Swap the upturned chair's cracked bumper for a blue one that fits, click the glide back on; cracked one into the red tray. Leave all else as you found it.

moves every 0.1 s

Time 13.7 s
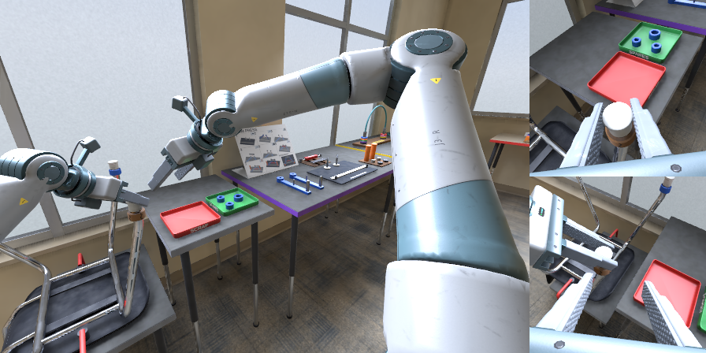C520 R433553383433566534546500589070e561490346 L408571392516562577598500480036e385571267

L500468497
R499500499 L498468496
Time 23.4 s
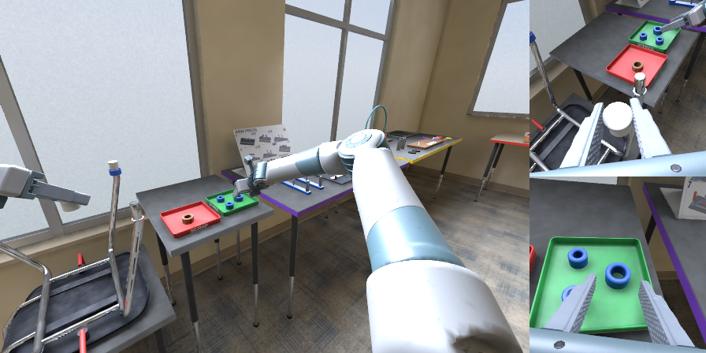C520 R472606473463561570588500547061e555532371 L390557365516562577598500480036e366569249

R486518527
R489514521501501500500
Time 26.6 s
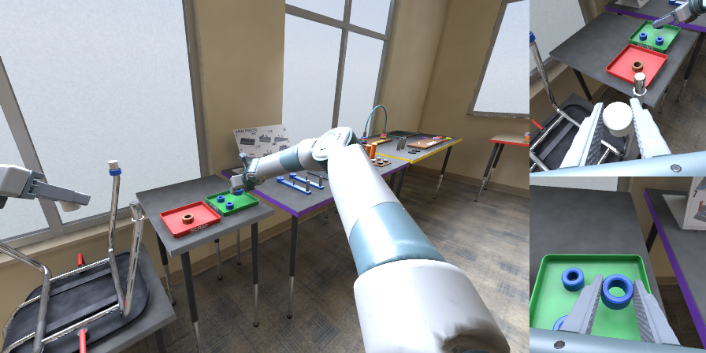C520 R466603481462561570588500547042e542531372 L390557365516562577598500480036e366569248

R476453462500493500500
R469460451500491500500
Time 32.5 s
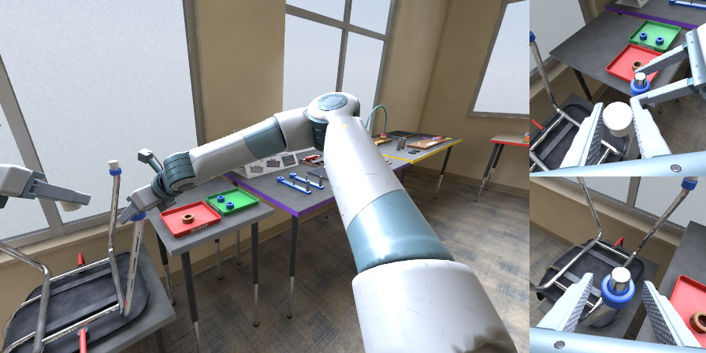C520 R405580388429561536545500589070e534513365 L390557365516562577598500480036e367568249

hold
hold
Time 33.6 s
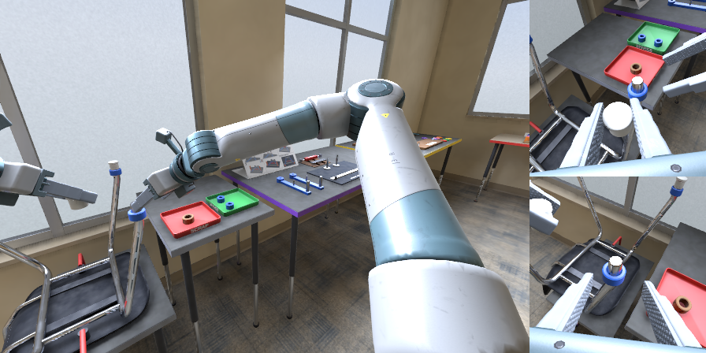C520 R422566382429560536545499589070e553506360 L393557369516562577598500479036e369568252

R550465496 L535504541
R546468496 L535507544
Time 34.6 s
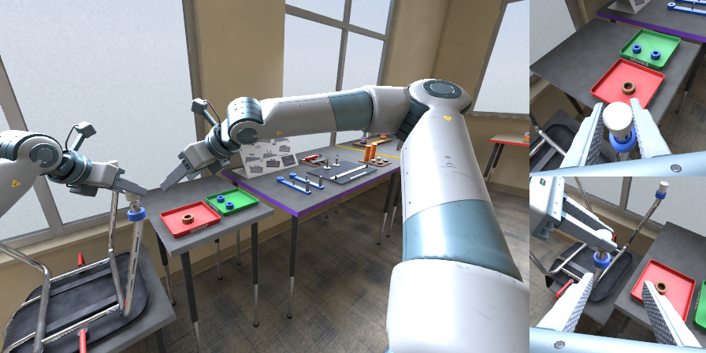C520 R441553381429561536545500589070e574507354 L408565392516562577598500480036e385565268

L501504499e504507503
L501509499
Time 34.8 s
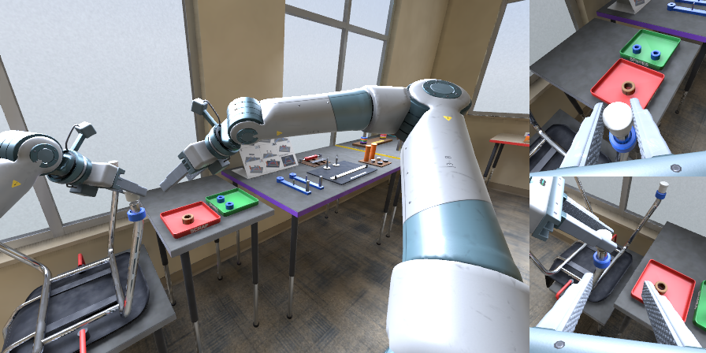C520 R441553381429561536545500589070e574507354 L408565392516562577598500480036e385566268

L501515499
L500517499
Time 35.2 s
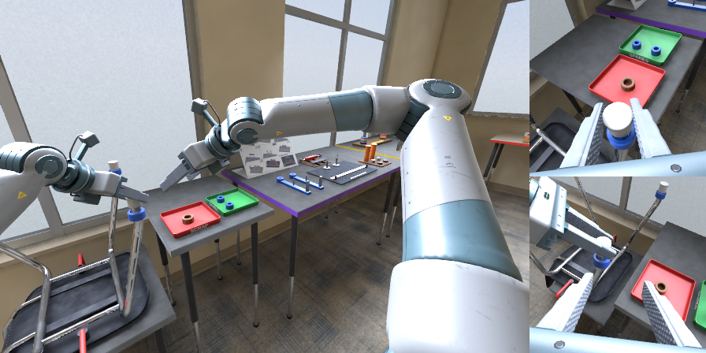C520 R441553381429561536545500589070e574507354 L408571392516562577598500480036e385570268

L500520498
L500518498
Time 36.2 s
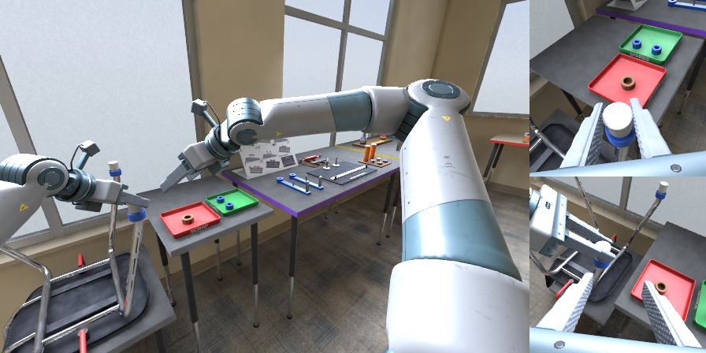C520 R441553381429561536545500589070e573507355 L408573393516561578598500480036e384573267

L500498498
L500497498
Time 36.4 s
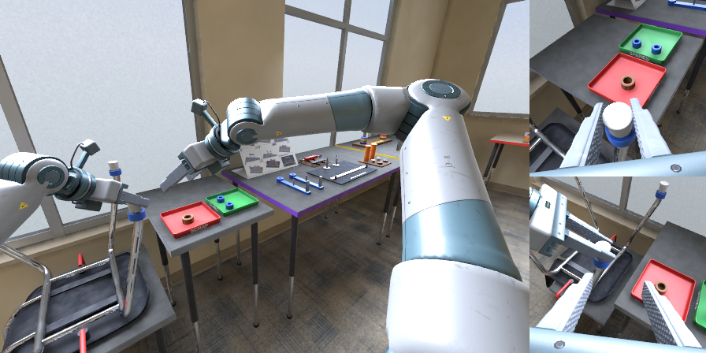C520 R441553381429561536545500589070e574507355 L408573393516561577598500480036e384573267

hold
hold
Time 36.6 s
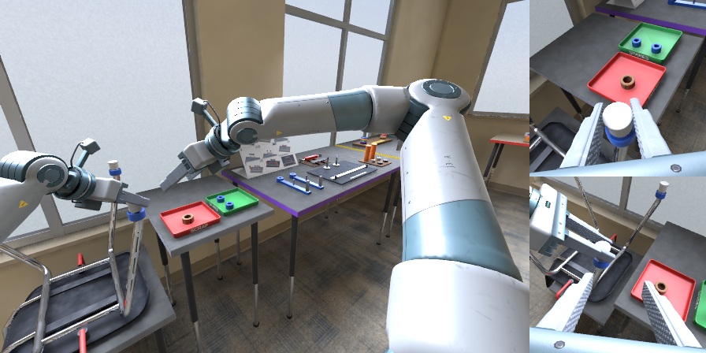C520 R441553381429561536545500589070e574507354 L408573392516562577598500479036e384572267

hold
hold
L500498498500500500500
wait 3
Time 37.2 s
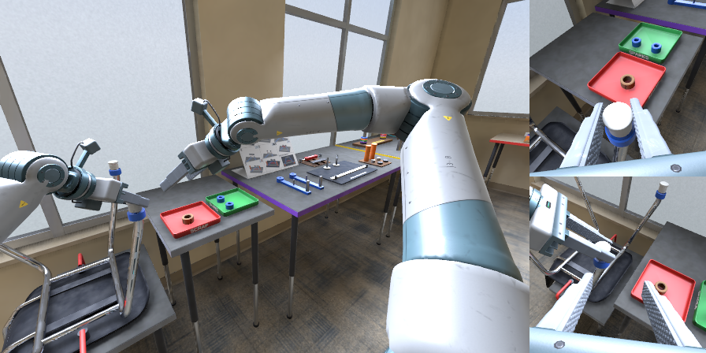C520 R441553381429561536545500589070e574507354 L408573392516562577598500479036e384572267

L500498498500500500540
L500498498500500500540
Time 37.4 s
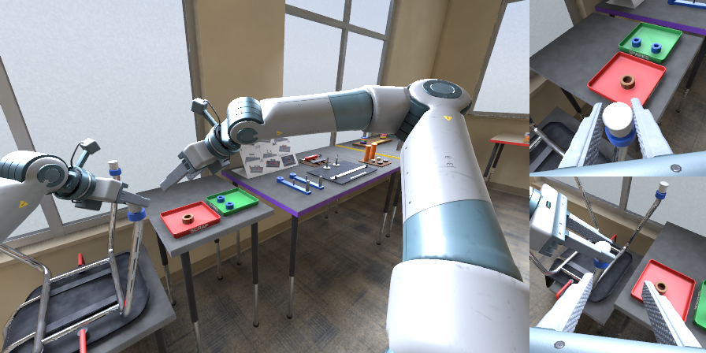C520 R441553381429561536545500589070e574507354 L408573392516562577598500479054e384572267

L500498498500500500540
L500500499500500500511
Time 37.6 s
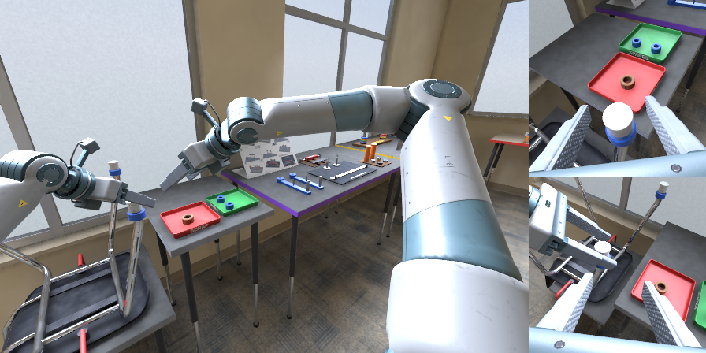C520 R441553381429561536545500589070e574507354 L408573392516562577598500479080e384572267

L500500499
L500496494
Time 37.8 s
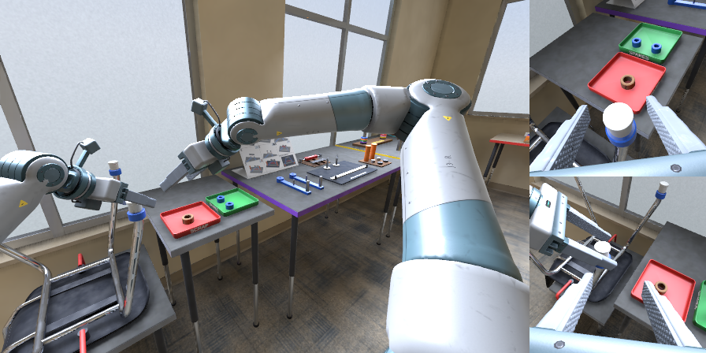C520 R441553381429561536545500589070e574507354 L408573392516562577598500479080e384572267

L498490488
L495480477
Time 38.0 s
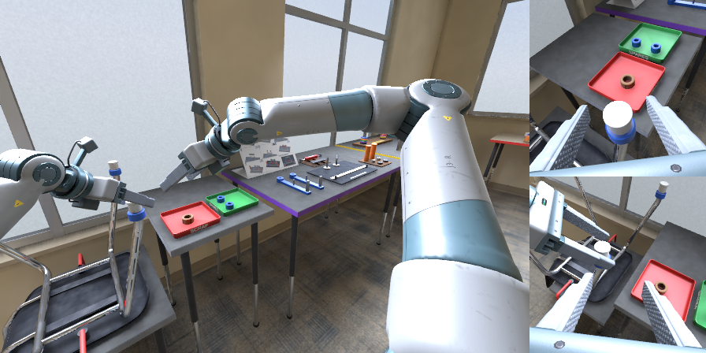C520 R441553381429561536545500589070e574507354 L408572390516562577598500480080e383572266

L493472466
L492465457499500500500
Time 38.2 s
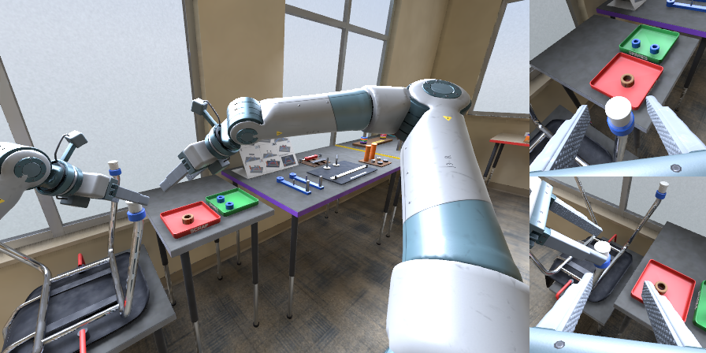C520 R441553381429561536545500589070e574507354 L406567385516562577598500480080e380571264

L491462452
L491461451
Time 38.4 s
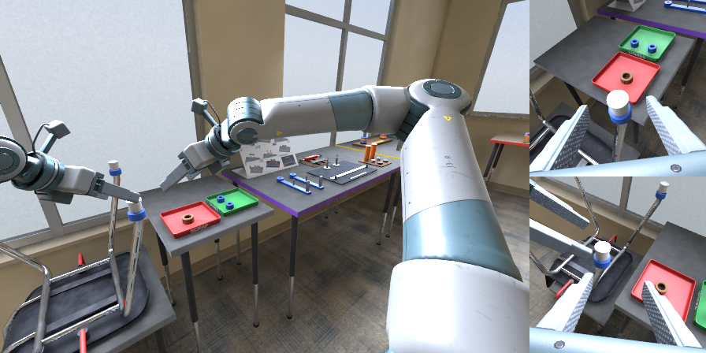C520 R441553381429561536545500589070e574507354 L405562379516562577598500480080e376569260

L491463453
L492469460
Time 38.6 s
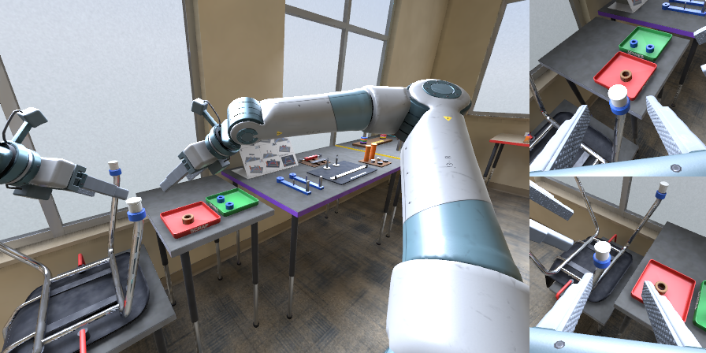C520 R441553381429561536545500589070e574507355 L403555370516562577598500480080e372566256

L494476470
L497485481
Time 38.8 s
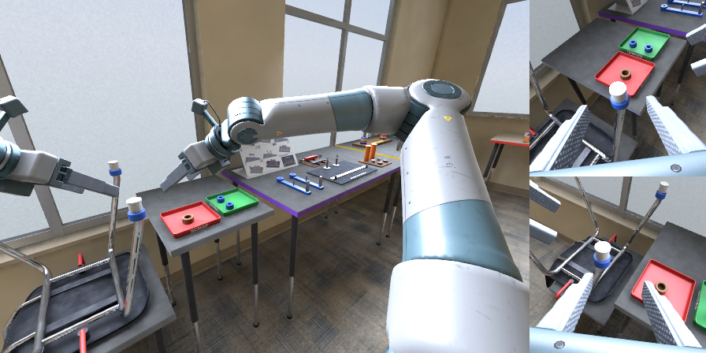C520 R441553381429561536545500589070e574507355 L402551365516562577598500480080e370564253

L499493490500500500500
hold
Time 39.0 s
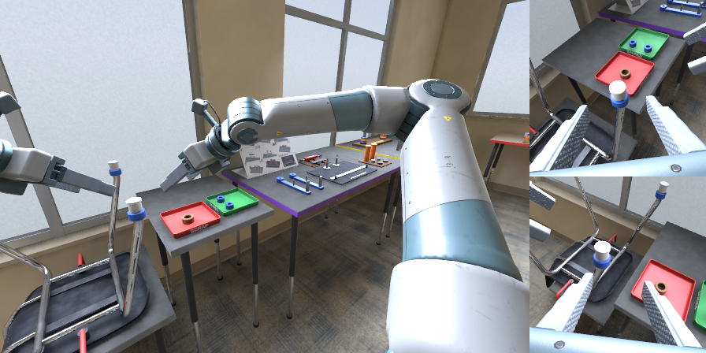C520 R441553381429561536545500589070e574507355 L402550364516562577598500480080e369564252

hold
hold
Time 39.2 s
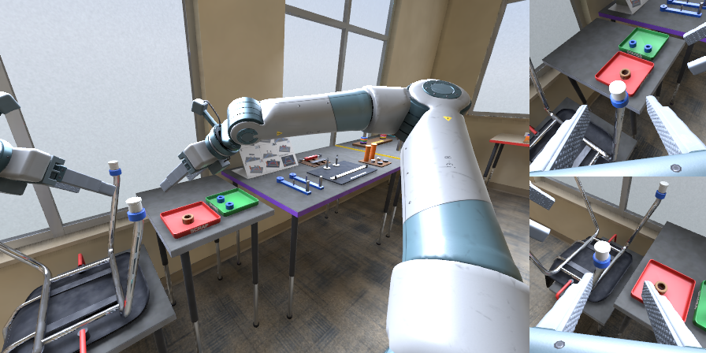C520 R441553381429561536545500589070e574507354 L402550364516562577598500480080e369564252

hold
hold
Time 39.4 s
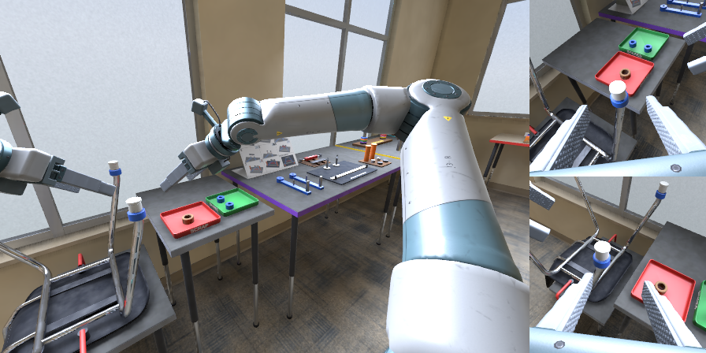C520 R441553381429561536545500589070e574507354 L402550364516562577598500480080e369564252

hold
hold
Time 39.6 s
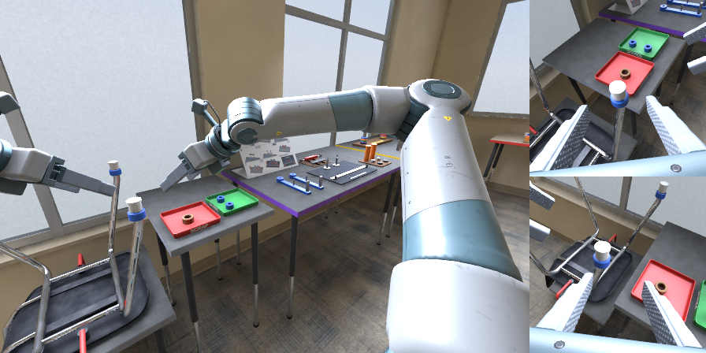C520 R441553381429561536545500589070e574507355 L402550364516562577598500480080e369564252

hold
hold
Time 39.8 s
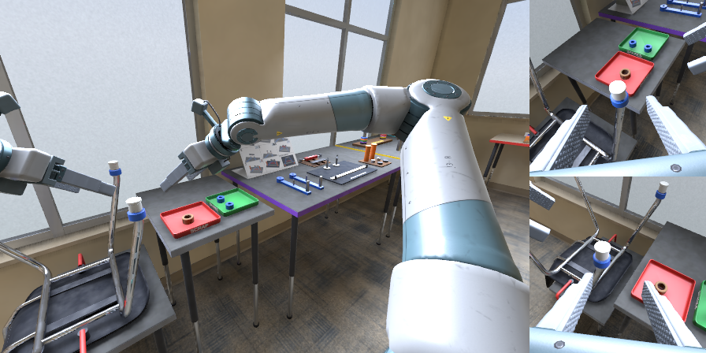C520 R441553381429561536545500589070e574507354 L402550364516562577598500480080e369564252

done
